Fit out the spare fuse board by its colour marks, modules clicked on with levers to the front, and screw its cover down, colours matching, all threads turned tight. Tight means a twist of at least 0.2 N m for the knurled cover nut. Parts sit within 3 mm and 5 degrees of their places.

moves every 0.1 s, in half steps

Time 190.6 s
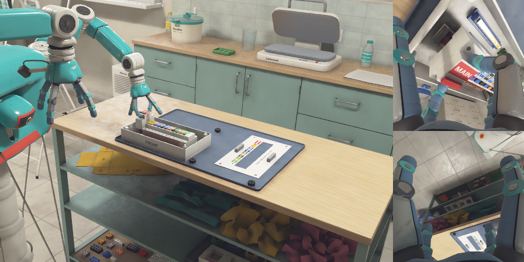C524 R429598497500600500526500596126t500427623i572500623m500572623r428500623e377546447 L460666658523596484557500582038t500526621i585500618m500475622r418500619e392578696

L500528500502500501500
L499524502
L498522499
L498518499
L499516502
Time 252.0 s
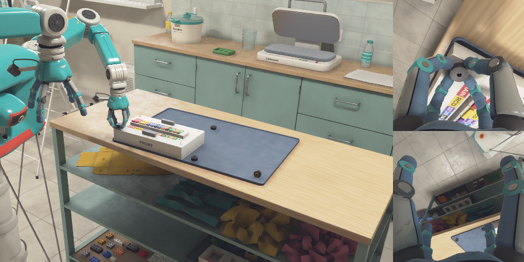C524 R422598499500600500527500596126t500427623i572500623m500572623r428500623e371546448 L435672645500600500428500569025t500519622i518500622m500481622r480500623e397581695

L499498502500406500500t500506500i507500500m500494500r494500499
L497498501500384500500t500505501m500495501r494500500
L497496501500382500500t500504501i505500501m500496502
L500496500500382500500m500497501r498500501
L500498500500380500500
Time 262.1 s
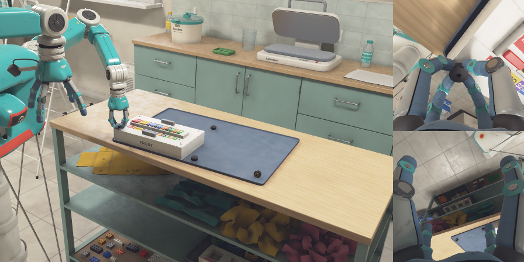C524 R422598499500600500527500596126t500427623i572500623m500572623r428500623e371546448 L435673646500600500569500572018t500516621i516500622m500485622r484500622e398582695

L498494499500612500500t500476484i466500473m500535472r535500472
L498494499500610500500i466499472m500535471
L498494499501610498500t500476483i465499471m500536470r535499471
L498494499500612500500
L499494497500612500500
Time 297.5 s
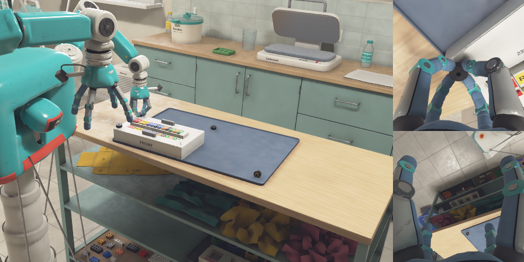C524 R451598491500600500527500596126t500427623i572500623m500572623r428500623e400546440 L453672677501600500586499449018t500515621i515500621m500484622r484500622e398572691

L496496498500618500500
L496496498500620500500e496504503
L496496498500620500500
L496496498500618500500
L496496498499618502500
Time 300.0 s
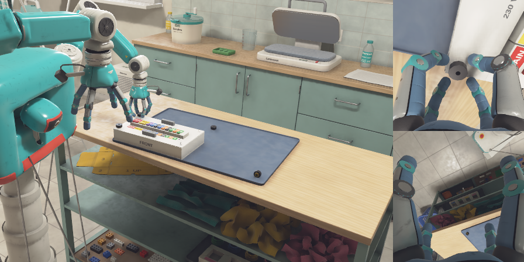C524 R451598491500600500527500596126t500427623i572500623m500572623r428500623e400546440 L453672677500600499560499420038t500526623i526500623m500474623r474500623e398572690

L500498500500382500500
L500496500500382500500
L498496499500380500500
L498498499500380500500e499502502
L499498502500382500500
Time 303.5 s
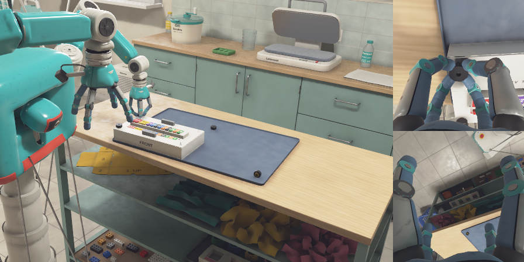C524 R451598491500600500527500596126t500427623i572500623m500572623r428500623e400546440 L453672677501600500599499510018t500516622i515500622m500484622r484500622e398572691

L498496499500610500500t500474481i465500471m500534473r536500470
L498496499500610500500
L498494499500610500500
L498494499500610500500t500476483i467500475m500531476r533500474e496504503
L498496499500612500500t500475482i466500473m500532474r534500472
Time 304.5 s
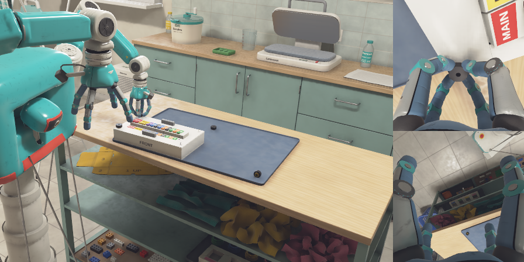C524 R451598491500600500527500596126t500427623i572500623m500572623r428500623e400546440 L453672677499600499487499401017t500515621i515500622m500484622r485500622e399572691

hold
hold
hold
hold
L499496502500496500500t500486492i480500488m500520489r521500488
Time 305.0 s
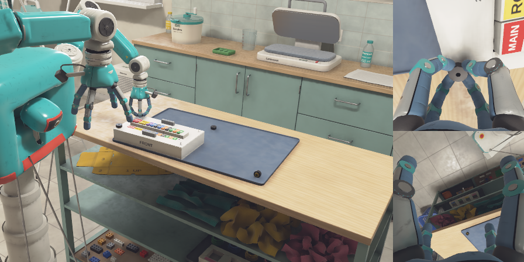C524 R451598491500600500527500596126t500427623i572500623m500572623r428500623e400546440 L453672677500600499509499400018t500515621i515500622m500484622r484500622e399572691

L499496502500492500500t500501500i499500500m500501500r501500500
Lt500501500i501500500m500499500r499500500
L498498499500496500500t500502500i502500500m500498500r498500500
Lt500503499i503500499m500497499r497500499
L500496500500498500500t500506500i506500500m500494500r494500500
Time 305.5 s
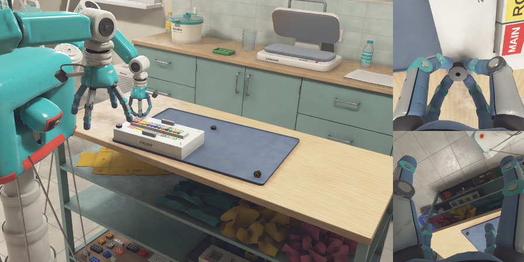C524 R451598491500600500527500596126t500427623i572500623m500572623r428500623e400546440 L453672677500600499513499401025t500519622i519500622m500480622r481500622e399571691

L499484502t500507501i508500500m500493500r493500500
L499472502i506500501m500495501r494500501
L498470499
L498474499
L500484500e486502502
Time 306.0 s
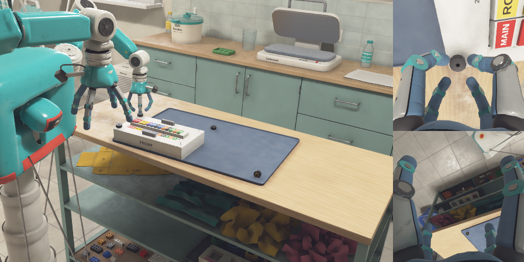C524 R451598491500600500527500596126t500427623i572500623m500572623r428500623e400546440 L453666677500600499513499401037t500525623i526500623m500475623r475500623e396570690

hold
hold
hold
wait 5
B504500500
B515500500
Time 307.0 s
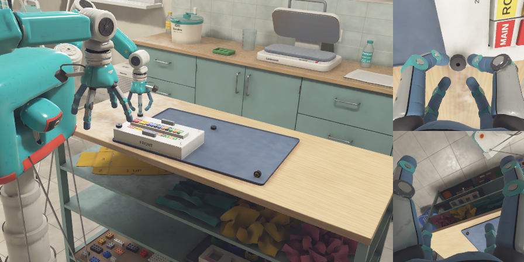C524 R451598491500600500527500596126t500427623i572500623m500572623r428500623e401546440 L453666677500600499514499401037t500525623i526500623m500475623r475500623e395571690

B529500501
B542500501
B550500501
B553500502
B550500502
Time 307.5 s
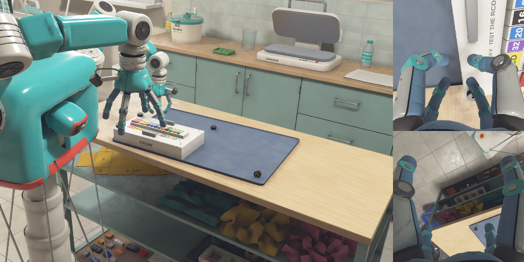C524 R475598484500600500527500596126t500427623i572500623m500572623r428500623e423546434 L476666670500600499513499401037t500525623i526500623m500475623r475500623e418571684

B543500502
B531500502
B516500502
hold
hold
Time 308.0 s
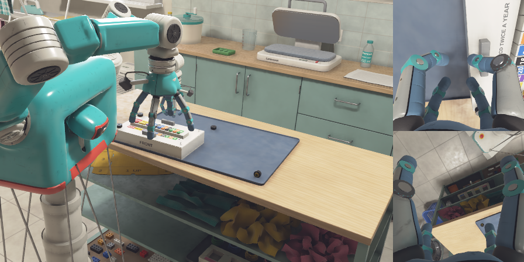C524 R488598481500600500526500597126t500427623i572500623m500572623r428500623e436546431 L488666667500600499514499401037t500525623i526500623m500475623r475500623e430571680

hold
hold
hold
hold
hold
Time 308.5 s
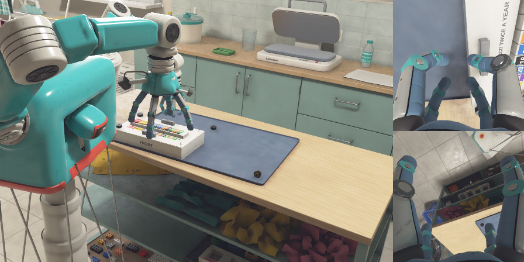C524 R488598481500600500526500597126t500427623i572500623m500572623r428500623e437546431 L488666667500600499514499401037t500525623i526500623m500475623r475500623e430571680

hold
hold
L518498505500480500500t500502500i501500500m500499500r499500500
L539498511500456500500
L561498516500436500500
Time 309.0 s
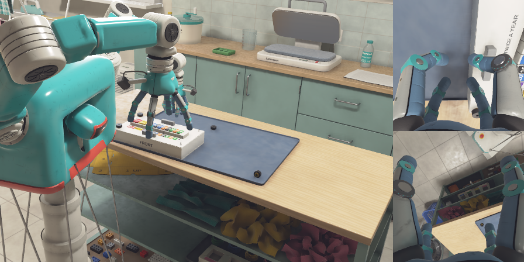C524 R487598481500600500526500597126t500427623i572500623m500572623r428500623e436546431 L491666668500600499525499403038t500526623i526500623m500474623r474500623e433572681

L576500519500420500500m500499500
L579500521502414501500
L579500521502414501500
L581500522501414498500
L581502522501414498500
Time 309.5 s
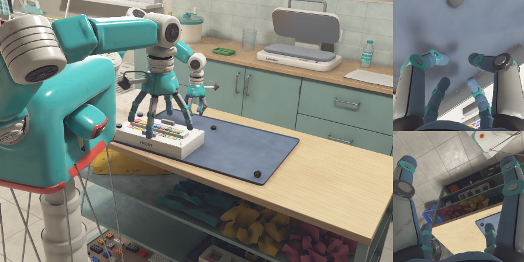C524 R488598481500600500526500597126t500427623i572500623m500572623r428500623e436546431 L514667674500600499589500454040t500527623i526500623m500473623r474500623e451578680

L579502521502414501500
L576502519502418501500
L560502515501436498500
L542500510501454498500
L520498506500476500500e521504490
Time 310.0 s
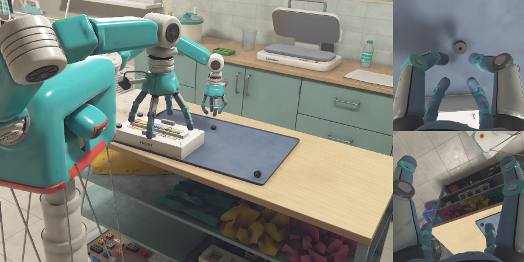C524 R488598481500600500526500597126t500427623i572500623m500572623r428500623e436546431 L532668679500600500598500519040t500527623i526500623m500473623r474500623e466585677

Le507496495
hold
hold
hold
hold
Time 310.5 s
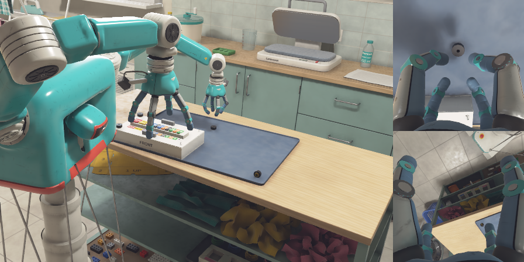C524 R488598481500600500526500597126t500427623i572500623m500572623r428500623e436546431 L533668679500600500598500522040t500527623i526500623m500473623r474500623e467584676

L499518502
L499540502501500498500
L499560502
L499568502t500497500i498500500m500502500r502500500
L499558502i495500499m500505499r505500499
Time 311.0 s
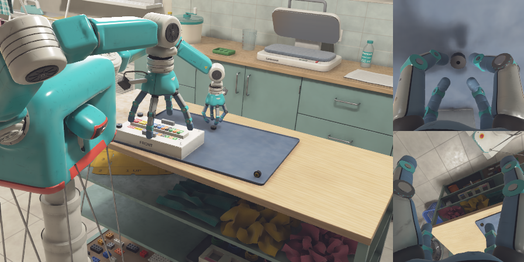C524 R488598481500600500526500597126t500427623i572500623m500572623r428500623e436546431 L533681679500600500598500522040t500527623i526500623m500474623r474500623e471589675

L500538500i498500500m500502500r502500500
L498518499t500497499i495500498m500506498r505500498
Lt500492497i488500495m500512495r512500495
Lt500500501i501500501m500499501r499500501
Lt500499501i500500502m500500502r500500502
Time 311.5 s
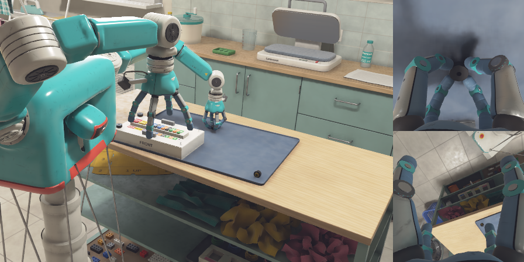C524 R488598481500600500526500597126t500427623i572500623m500572623r428500623e436546431 L533686679500600500598500522024t500520621i518500621m500482620r482500621e473592674

Lt500502501i502500502m500497502r498500502
Lt500494498i491500497m500509497r509500497
Lt500488495i483500492m500517492r517500492
Lt500497501i497500501m500503501r503500501
Lt500501501i499500500m500500501r501500500
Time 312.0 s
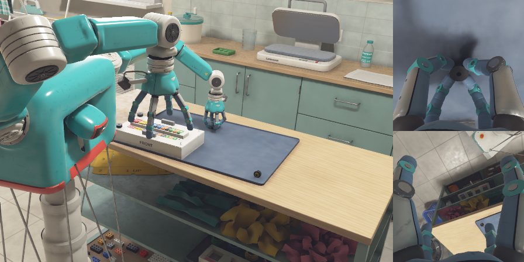C524 R488598481500600500526500597126t500427623i572500623m500572623r428500623e436546431 L533686679500600500598500522020t500518621i517500621m500484621r483500621e472592674

Lt500496498i492500496m500507497r508500496
Lt500490494i484500491m500516491r516500491
Lt500489494i483500491m500516491r517500491
hold
hold
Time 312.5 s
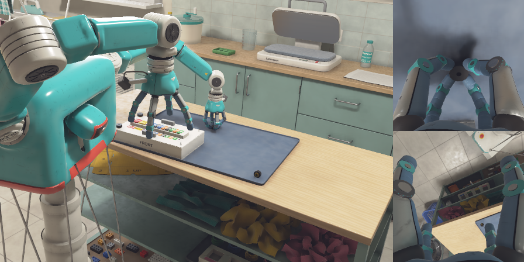C524 R488598481500600500526500597126t500427623i572500623m500572623r428500623e436546431 L533686679500600500598500522019t500517621i516500621m500484621r484500621e473592674

L496468495
L491440486500494500500
L481422463500474500500
L468420436500452500500
L460438416500438500500
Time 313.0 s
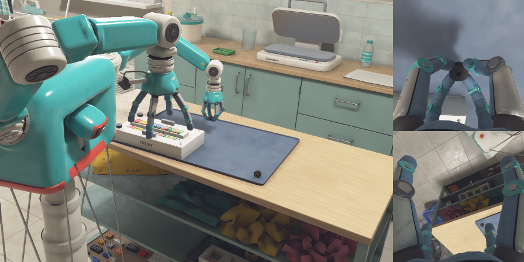C524 R488598481500600500526500597126t500427623i572500623m500572623r428500623e436546431 L529671671501600500592499540019t500517621i516500621m500484621r484500621e465584677

L453462404499432502500
L452480396499426502500
L454492397498426499500
L461496419498440499500
L471498442499456502500
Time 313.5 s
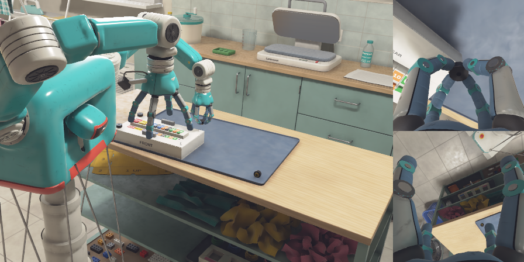C524 R488598481500600500526500597126t500427623i572500623m500572623r428500623e436546431 L517666645501600500551499586019t500517621i516500621m500484621r484500621e461580678

L485498472499476502500
L496498491
hold
hold
L500500500500466500500
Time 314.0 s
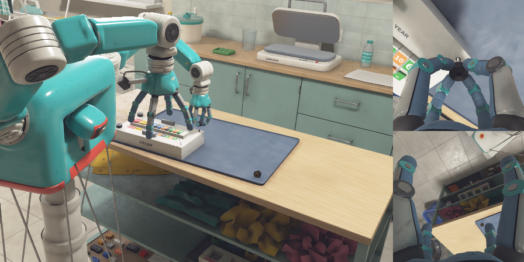C524 R488598481500600500526500597126t500427623i572500623m500572623r428500623e436546431 L516666641500600500542500591019t500517621i516500621m500484621r484500621e461580678

L500504500500430500500
L499504502500416500500
L497504501500412500500
L498504499500408500500
L500506500500412500500e506496497
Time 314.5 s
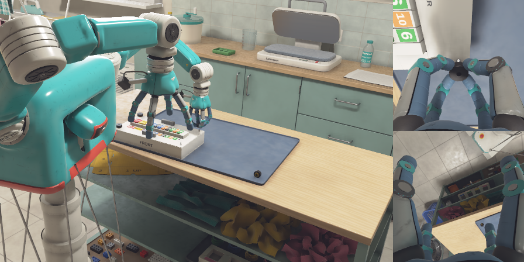C524 R488598481500600500526500597126t500427623i572500623m500572623r428500623e436546431 L516668641500600500467500594019t500517621i516500621m500484621r484500621e462581677

L499510502500440500500
L500512500498472499500
L497514501500490500500
L499512502
hold
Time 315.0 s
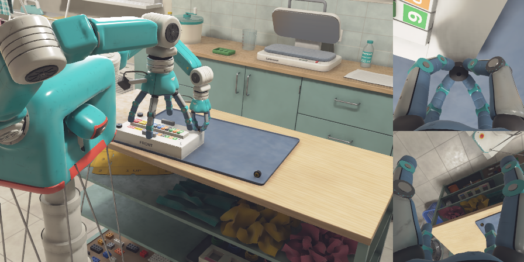C524 R488598481500600500526500597126t500427623i572500623m500572623r428500623e436546431 L516672641500600500441500581019t500517621i516500621m500484621r484500621e464581677

hold
hold
L499500502500546500500
L499502502500592500500
L499502502500610500500
